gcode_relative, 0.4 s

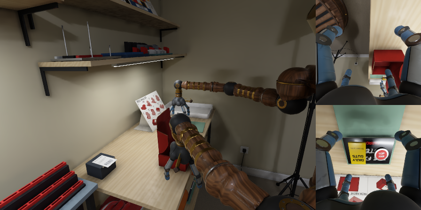R 662 -786 890, 0 0 -100, 86 51 0, 184, tips 0 -102 179, 102 0 179, 0 102 179, -101 0 179. L 628 -22 917, -11 -36 -93, 87 42 -26, 184, tips 0 102 179, 102 0 179, 0 -101 179, -102 0 179. Base. Camera 664 695 1439, 12 -95 -29, -99 -11 -4

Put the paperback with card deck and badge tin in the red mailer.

T1 G91 G1 X-1.6 Y-0.9 Z-50.5 A0.0 B0.0 C0.0 S184.4
T2 G91 G1 X0.0 Y0.0 Z0.0 A0.0 B0.0 C0.0 S183.7
